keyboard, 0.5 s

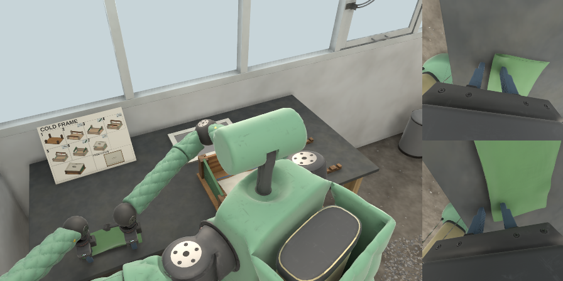R -360 1221 817, -3 100 8, -33 -9 94, 34. L -530 1221 758, -2 100 8, -33 -8 94, 34. Base. Camera 1235, -2 63 77, 100 3 0

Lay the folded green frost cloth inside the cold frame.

R> a2 f1 w6 x16 L> a1 f1 w5 x17
